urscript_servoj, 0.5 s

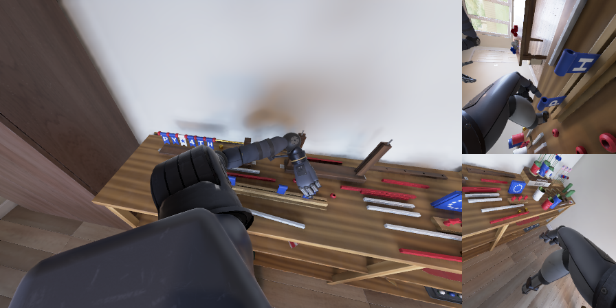R joints 72 48 -49 121 -121 102 -124, 511 -201 1177, 0 0 -100, 100 0 0, 96, tips 15 -12 123, 21 106 124, 4 106 125, -13 107 122, -28 104 102. L joints 15 44 -9 90 95 -83 -127, 501 279 923, 54 -34 -77, 53 85 0, 19, tips 15 -23 124, 16 -70 125, 7 -44 74, -10 -40 66, -22 -39 59. Torso joints 775. Base. Head 70 46. Camera 78 76 1488, 24 65 -72, 94 -34 0
servoj([1.2593, 0.8386, -0.8504, 2.1127, -2.1180, 1.7885, -2.1560]) # right
rq_move(0) # right
set_thumb([0.015, -0.012, 0.123]) # right
set_index([0.021, 0.106, 0.124]) # right
set_middle([0.004, 0.106, 0.125]) # right
set_ring([-0.013, 0.107, 0.122]) # right
set_little([-0.028, 0.104, 0.102]) # right
servoj([0.2646, 0.7683, -0.1654, 1.5772, 1.6661, -1.4512, -2.2244]) # left
rq_move(204) # left
set_thumb([0.015, -0.023, 0.124]) # left
set_index([0.016, -0.070, 0.125]) # left
set_middle([0.007, -0.044, 0.074]) # left
set_ring([-0.010, -0.040, 0.066]) # left
set_little([-0.022, -0.039, 0.059]) # left
set_torso([0.775])
set_base([0.000, 0.000, 0.0000])
set_head([1.2223, 0.8008])

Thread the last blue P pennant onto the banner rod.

servoj([0.2645, 0.7690, -0.1647, 1.5792, 1.6659, -1.4511, -2.2230]) # left
rq_move(224) # left
set_thumb([0.015, -0.029, 0.124]) # left
set_index([0.015, -0.066, 0.125]) # left
set_middle([0.006, -0.043, 0.074]) # left
set_little([-0.022, -0.040, 0.059]) # left
set_base([0.000, 0.000, -0.0002])
set_head([1.2197, 0.8002])
